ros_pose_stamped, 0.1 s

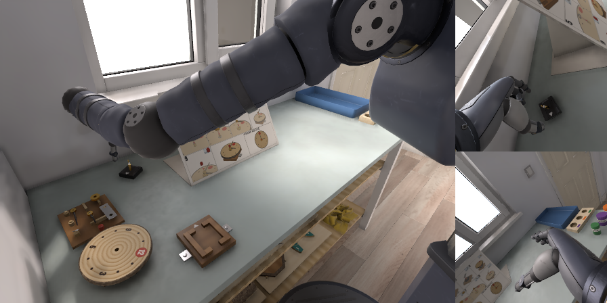R 435 -222 261, 36 88 -30, 92 -39 -3, 96, tips 15 -12 123, 21 106 124, 4 106 125, -13 107 122, -28 104 102. L 434 669 95, 4 8 -100, -91 42 0, 50, tips 15 -2 124, 15 -92 125, 6 -44 74, -10 -40 66, -22 -39 60. Base. Camera -274 444 497, 84 -13 -52, -15 -99 0
right_pose: {position: {x: 0.4350, y: -0.2224, z: 0.2610}, orientation: {x: -0.677, y: -0.438, z: -0.486, w: 0.337}}
right_gripper: {position: 0.0960}
right_thumb: {thumb_x: 0.0149, thumb_y: -0.0120, thumb_z: 0.1231}
right_index: {index_x: 0.0211, index_y: 0.1056, index_z: 0.1242}
right_middle: {middle_x: 0.0039, middle_y: 0.1063, middle_z: 0.1253}
right_ring: {ring_x: -0.0126, ring_y: 0.1067, ring_z: 0.1216}
right_little: {little_x: -0.0281, little_y: 0.1044, little_z: 0.1022}
left_pose: {position: {x: 0.4339, y: 0.6689, z: 0.0955}, orientation: {x: -0.540, y: 0.841, z: 0.022, w: 0.035}}
left_gripper: {position: 0.0502}
left_thumb: {thumb_x: 0.0153, thumb_y: -0.0024, thumb_z: 0.1241}
left_index: {index_x: 0.0150, index_y: -0.0915, index_z: 0.1255}
left_middle: {middle_x: 0.0060, middle_y: -0.0436, middle_z: 0.0741}
left_ring: {ring_x: -0.0097, ring_y: -0.0400, ring_z: 0.0659}
left_little: {little_x: -0.0215, little_y: -0.0390, little_z: 0.0597}
base: {forward: 0.0000, left: 0.0000, turn_left: 0.000}

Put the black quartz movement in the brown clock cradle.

right_pose: {position: {x: 0.4349, y: -0.2225, z: 0.2610}, orientation: {x: -0.677, y: -0.438, z: -0.486, w: 0.337}}
left_pose: {position: {x: 0.4362, y: 0.6689, z: 0.0813}, orientation: {x: -0.540, y: 0.841, z: 0.022, w: 0.035}}
left_gripper: {position: 0.0500}
left_thumb: {thumb_x: 0.0150, thumb_y: -0.0024, thumb_z: 0.1239}
left_index: {index_x: 0.0143, index_y: -0.0909, index_z: 0.1251}
left_middle: {middle_x: 0.0060, middle_y: -0.0437, middle_z: 0.0740}
left_ring: {ring_x: -0.0097, ring_y: -0.0399, ring_z: 0.0663}
left_little: {little_x: -0.0213, little_y: -0.0390, little_z: 0.0601}
